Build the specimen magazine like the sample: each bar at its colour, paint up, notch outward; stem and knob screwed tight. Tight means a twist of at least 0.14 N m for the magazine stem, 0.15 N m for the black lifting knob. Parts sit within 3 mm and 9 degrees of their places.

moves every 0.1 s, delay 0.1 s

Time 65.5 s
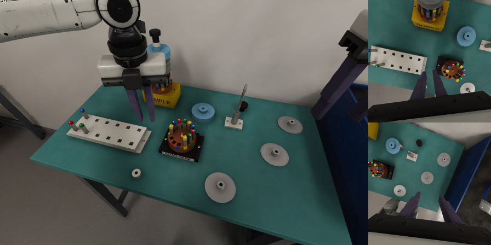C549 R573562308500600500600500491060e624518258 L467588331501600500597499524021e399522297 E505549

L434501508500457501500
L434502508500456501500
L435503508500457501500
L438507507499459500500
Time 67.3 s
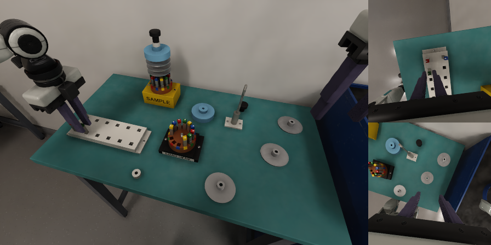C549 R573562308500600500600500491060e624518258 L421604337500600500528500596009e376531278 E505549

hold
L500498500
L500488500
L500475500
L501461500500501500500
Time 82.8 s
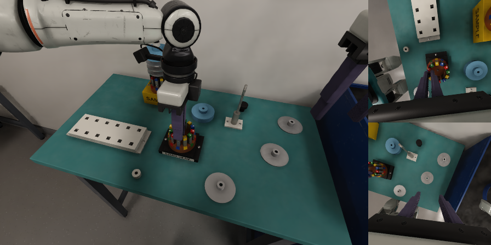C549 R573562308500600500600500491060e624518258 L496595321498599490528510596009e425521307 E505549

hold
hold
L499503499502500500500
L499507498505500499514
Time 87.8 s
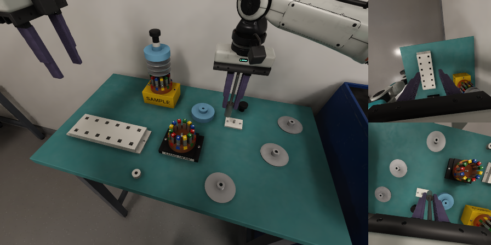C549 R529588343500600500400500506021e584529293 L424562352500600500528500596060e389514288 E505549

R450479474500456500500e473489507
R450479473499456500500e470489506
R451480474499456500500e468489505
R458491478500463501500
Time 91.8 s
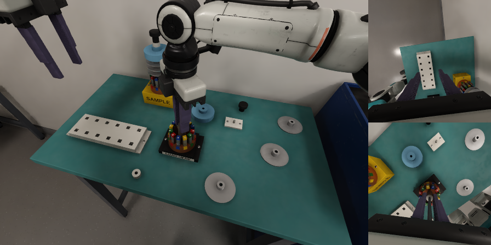C549 R498593328500600500523500403021e566526297 L424563352500600500528500596060e389514288 E505549

R500501500500533500500
R500501500500511500500
hold
R500501500500500500500
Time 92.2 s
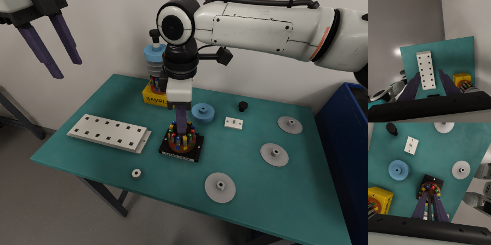C549 R498593328500600500493500400021e566525297 L424563352500600500528500596060e389514288 E505549

hold
R500501500500500500514
R500501500500499500509
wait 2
R500500500
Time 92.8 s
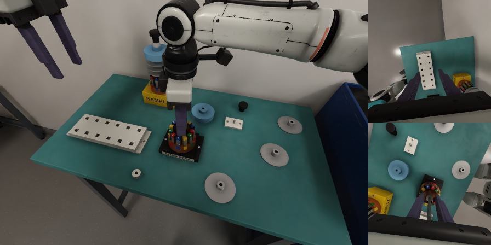C549 R498593327500600500494500400030e566526297 L424563352500600500528500596060e389514288 E505549

hold
R500500500500497500500
R500500500500477500500e499498500
R499500500500456500500
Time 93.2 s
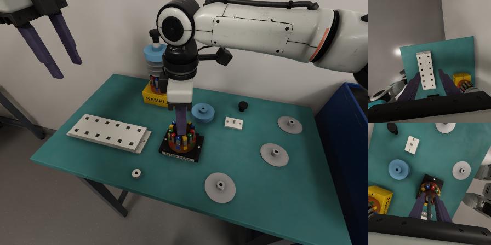C549 R498593327500600500508500400030e566525297 L424563352500600500528500596060e389514288 E505549

R499499500500446500500
R500500500500444500500
R500501500500444500500e501502500
R500500500500445500500
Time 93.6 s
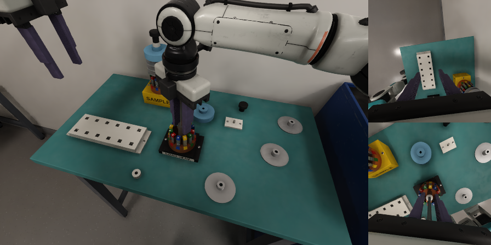C549 R498593327500600500579500439030e567527297 L424562352500600500528500596060e389514288 E505549

R500499501500445500500
R500500500500444500500
R500500500500444499500e499501500
R500500500500445499500
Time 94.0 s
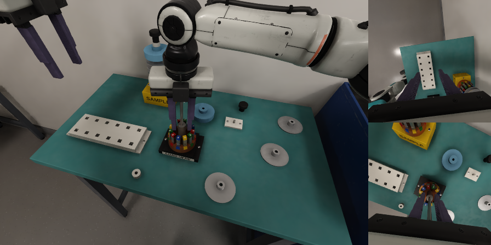C549 R498593327500600500598500518030e567528297 L424562352500600500528500596060e389514288 E505549

R500500500500445500500
R500501500500444500500e501502500
R500501500500444500500
R500500500500445500500
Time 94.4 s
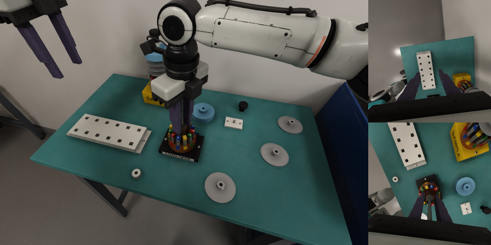C549 R498593327500600500552500585030e567529298 L424562352500600500528500596060e389514288 E505549

R500500500500445499500e499501500
R500500500500444499500
R500500500500444500500
R500500500500445500500e500499500
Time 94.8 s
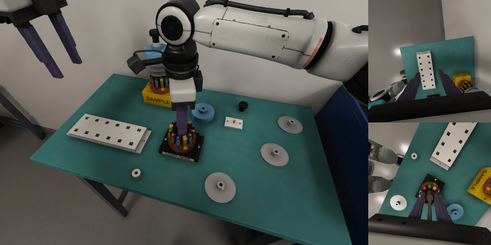C549 R498593327500600500471500596030e566531298 L424562352500600500528500596060e389514288 E505549

R500500500500445500500
R500500500500444500500
R500500500500444500500
R500500500500448500470
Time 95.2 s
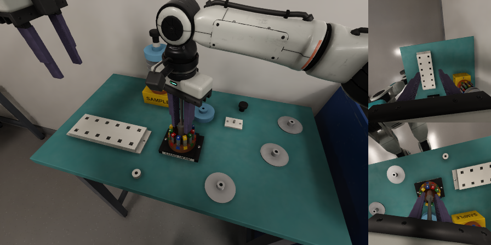C549 R498593327500600500409500542030e566531298 L424562352500600500528500596060e389514288 E505549

R500500500500468500500e500498500
R500500500500489500500
hold
hold
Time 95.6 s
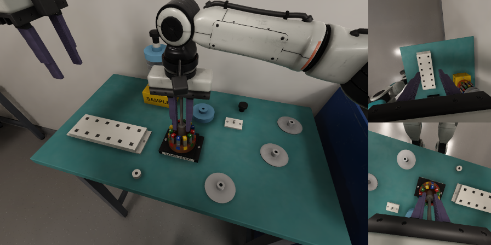C549 R498593327501600500401501515021e566531298 L424563352500600500528500596060e389514288 E505549

hold
R500500500500504500500
R500500500500523501500
R500500500500544501500
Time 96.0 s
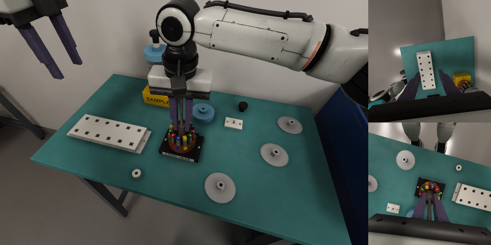C549 R498593327500600500404500529021e566531298 L424563352500600500528500596060e389514288 E505549

R500500500500554500500e499498500
R500500500500556500500
R500500500500556500500
R500500500500555500500e500498500
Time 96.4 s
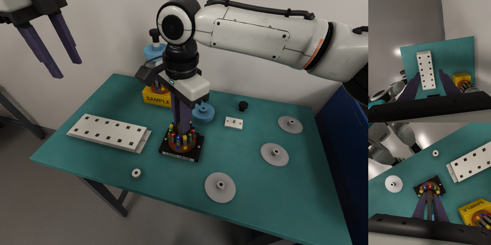C549 R498593327500600500457500590021e566531298 L424562352500600500528500596060e389514288 E505549

R500500500500555500500
R500500500500556500500e499496500
R500500500500556500500
R500500500500555500500
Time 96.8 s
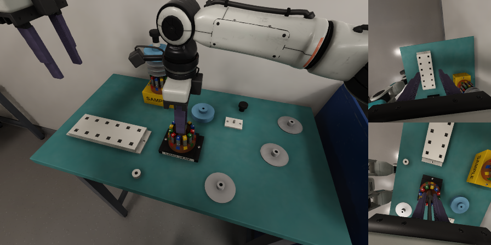C549 R498593328500600500538500592021e566529298 L424562352500600500528500596060e389514288 E505549

R500500500500555500500e502497499
R500500500500556500500
R500500500500556500500
R500500499500556500500e499495500
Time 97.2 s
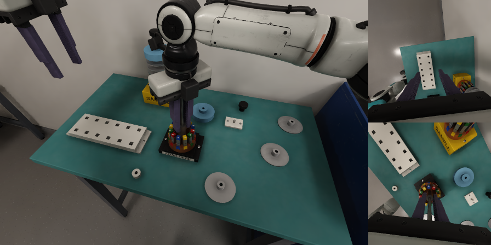C549 R498593328500600500594500533021e566529298 L424562352500600500528500596060e389514288 E505549

R500500499500556500500
R500500499500555500500
R500500499500555500500
R500500499500555500500e499497500
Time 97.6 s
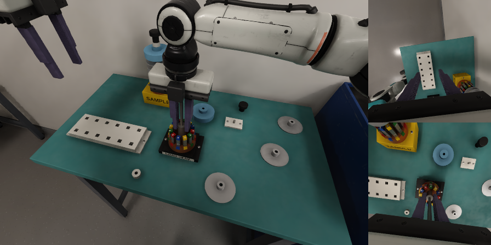C549 R498593328500600500588500452021e567527297 L424562352500600500528500596060e389514288 E505549

R500500499500556500500
R500500500500556500500
R500500500500555500500e500494499
R500500500500552500500
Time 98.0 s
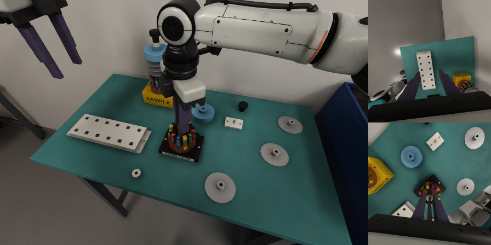C549 R498593328500600500522500403021e566526297 L424562352500600500528500596060e389514288 E505549

R499500500500533500500
hold
hold
R500500500500500500500
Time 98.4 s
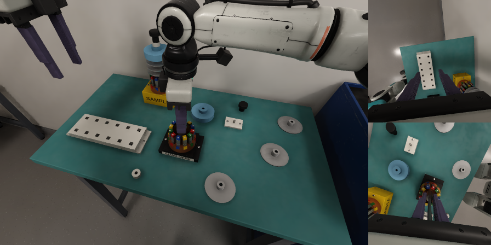C549 R498593328500600500493500400021e566525297 L424562352500600500528500596060e389514288 E505549

hold
R500500500500500500514
R499500500500500500509
hold
R500500500
hold
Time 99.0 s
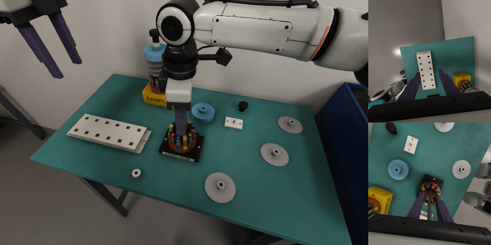C549 R498593327500600500493500400031e566525297 L424562352500600500528500596060e389514288 E505549

hold
R500500500500496500500
R500500500500477500500
R500500500500456500500
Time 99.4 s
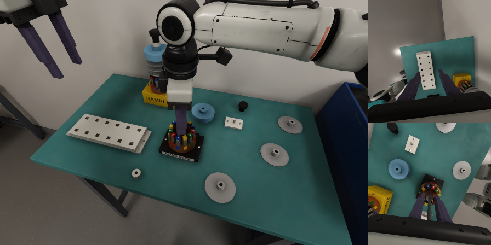C549 R498593327500600500508500400030e566526297 L424562352500600500528500596060e389514288 E505549

R500500500500446500500e501502500
R500500500500444500500
R500500500500444500500
R500501500500445500500e500501500
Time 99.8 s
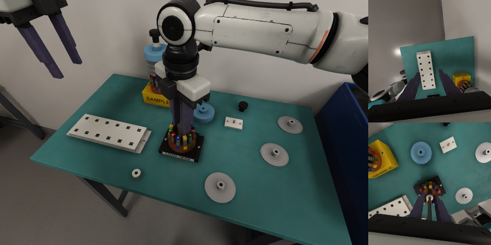C549 R498593327500600500579500439030e567527297 L424562352500600500528500596060e389514288 E505549

R500500500500445500500
R500499500500444499500
R500500500500444500500
R500501500500445500500
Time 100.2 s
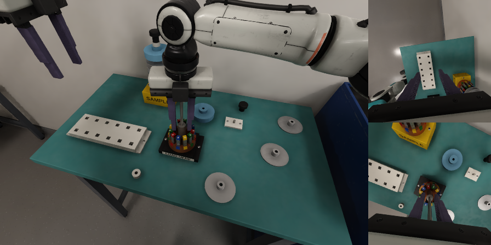C549 R498593327500600500598500518030e567529298 L424562352500600500528500596060e389514288 E505549

R500500500500445500500e500500500
R500500500500444500500
R500500500501444500500
R500500500500445500500
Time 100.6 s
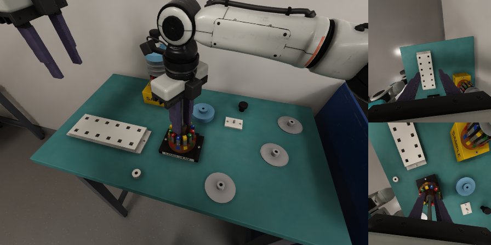C549 R498594327500600500552500585030e567530298 L424563352500600500528500596060e389514288 E505549

R500500500500445499500e498499500
R500500500500444500500
R500500500500444500500
R501500500501445500500
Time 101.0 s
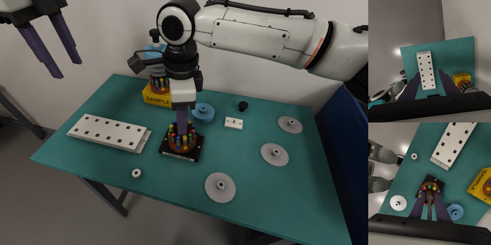C549 R498593328500600500471500596030e566531298 L424562352500600500528500596060e389514288 E505549

R500500500501445500500e501501500
R500500500500444500500
R499500500500444500500
R500500500500448500470e500499500
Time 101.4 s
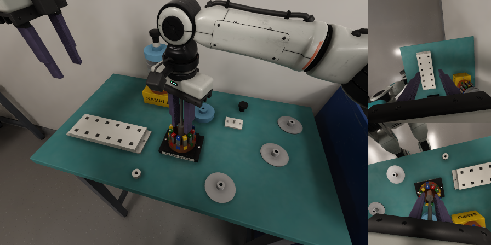C549 R498593327500600500409500542030e567532298 L424562352500600500528500596060e389514288 E505549

R500500500500468500500
R500500501500489500500
hold
hold
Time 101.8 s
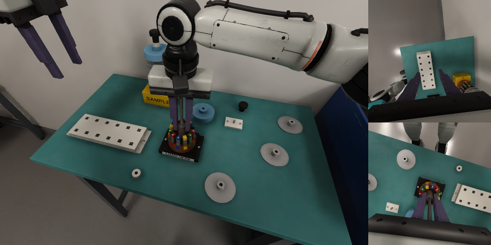C549 R498593327500600500401500515021e566531298 L424562352500600500528500596060e389514288 E505549

hold
R500500500500504500500
R500500500500524500500
R500500500500544500500
R500500500500553500500e500498500
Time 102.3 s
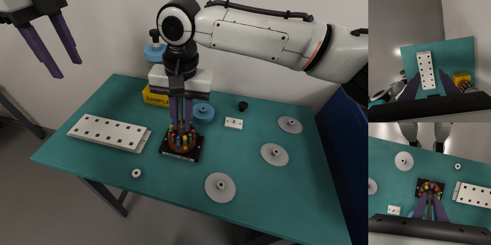C549 R498593327500600500408500538021e566531298 L424562352500600500528500596060e389514288 E505549

R500500500500555500500
R500500500500556500500
R500500500500556500500e499496500
R500500500500556500500
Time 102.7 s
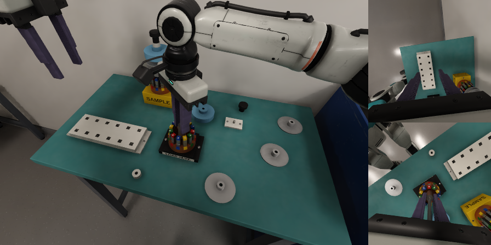C549 R498594327500600500466500594021e566531298 L424563352500600500528500596060e389514288 E505549

R500500500500556500500
R500500500500555500500
R500500500500555500500e499496500
R500500500500556500500
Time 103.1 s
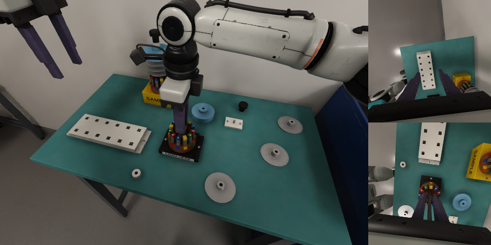C549 R498593328500600500548500588021e566530298 L424562352500600500528500596060e389514288 E505549

R500500500500556500500
R500500500500555500500e499497500
R500500500500555500500
R500500499500556500500
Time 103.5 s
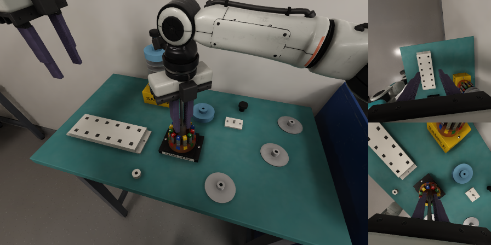C549 R498593328500600500597500523021e566528298 L424562352500600500528500596060e389514288 E505549

R500500499500556500500e499496500
R500500499500556500500
R500500499500555500500
R500500500500555500500e501496499
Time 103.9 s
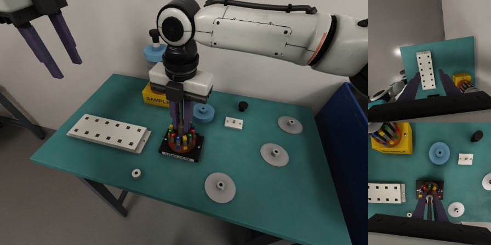C549 R498594328500600500582500442021e567528297 L424563352500600500528500596060e389514288 E505549

R500500500500556500500
R500500500500556500500
R500500500500552500500e500494499
R500500500500532500500
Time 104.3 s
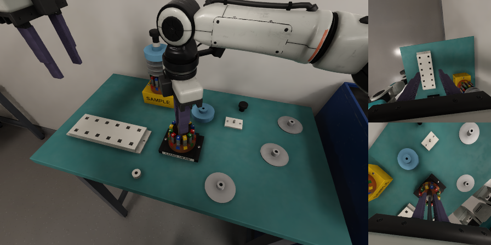C549 R498593328500600500513500401021e566525297 L424562352500600500528500596060e389514288 E505549

R500500500500511500500
hold
hold
R500500500500500500515
R500500500500500500509
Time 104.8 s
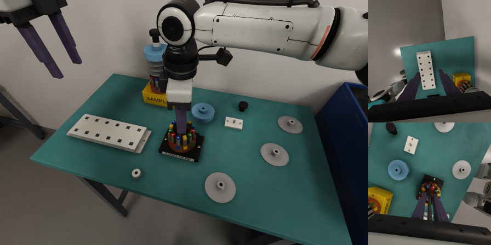C549 R498593328500600500494500400021e566525297 L424562352500600500528500596060e389514288 E505549

hold
hold
hold
hold
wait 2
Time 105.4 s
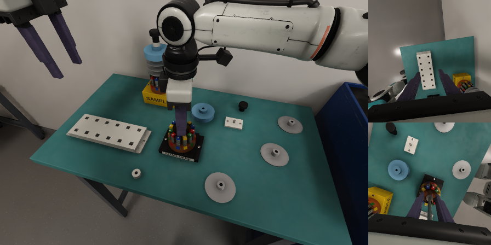C549 R498593328500600500494500400036e566525297 L424562352500600500528500596060e389514288 E505549

hold
hold
R500500500500496500500
R500500500500477500500
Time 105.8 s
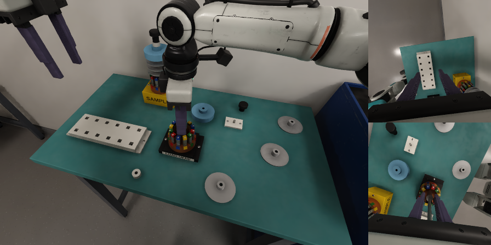C549 R498593328500600500496500400030e566525297 L424562352500600500528500596060e389514288 E505549

R500500500500456500500
R500500500500446500500
R500500500500444500500e501502500
R500500500500444500500
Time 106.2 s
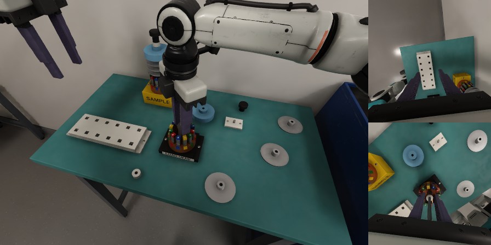C549 R498594327500600500565500424030e567527297 L424562352500600500528500596060e389514288 E505549

R500500500500444500500
R500500500500444500500
R500500500500445500500e500500500
R500500500500445499500
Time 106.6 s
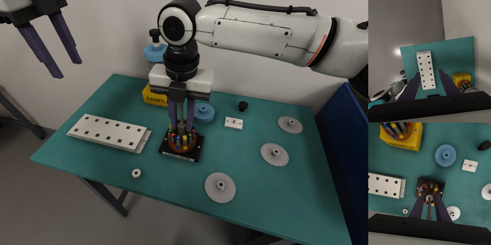C549 R498594327500600500600500497030e567528297 L424562352500600500528500596060e389514288 E505549

R500500500500444499500
R500500500500444500500
R500500500500444500500e500500500
R500500500500444500500
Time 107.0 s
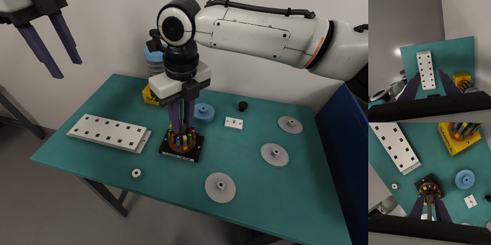C549 R498593327500600500568500573030e567529298 L424562352500600500528500596060e389514288 E505549

R499500500500444500500
R500500500500444500500
R500500500501445500500e501501500
R500500500500445500500
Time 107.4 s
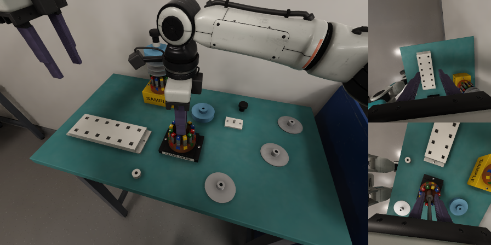C549 R498594327500600500491500600030e567531298 L424562352500600500528500596060e389514288 E505549

R500500500500444500500
R500500500500444500500e500500500
R500500500500444500500
R500500500500444500500
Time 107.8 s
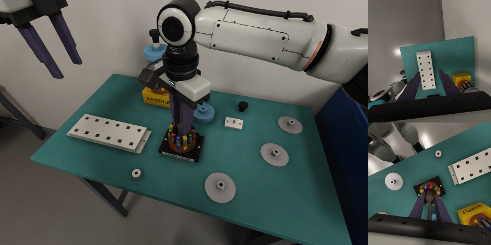C549 R498593327500600500419500559030e566531298 L424563352500600500528500596060e389514288 E505549

R500500500500444500500
R500500500501445500500e500498500
R500500500501448500470
R500500500500468500500
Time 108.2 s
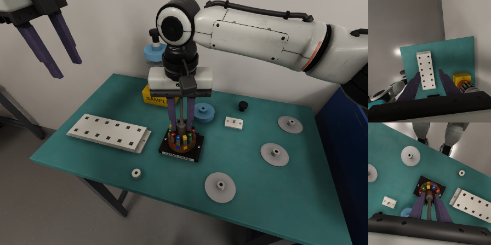C549 R498593327500600501402500481030e566531298 L424562352500600500528500596060e389514288 E505549

R500500500499489500500
hold
R500500500500500500500
hold
hold
